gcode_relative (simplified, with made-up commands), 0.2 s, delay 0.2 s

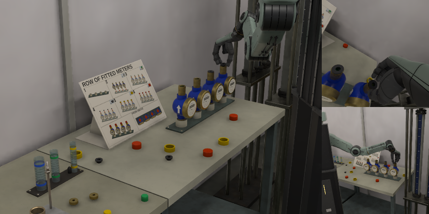R 12 -763 219, 0 -2 -100, 56 -83 1, 36, tips 19 28 149, 31 83 150, 8 84 149, -13 49 72. Base. Camera 753 1593 941, -17 -92 -37, -98 18 0

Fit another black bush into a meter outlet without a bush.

G91 G1 X-1.0 Y-0.1 Z3.6 A0.0 B0.0 C0.0 S12.1
M100 (thumb) 0.1 6.0 0.1
M100 (index) 0.0 -1.9 0.1
M100 (middle) 0.0 -2.8 -0.1
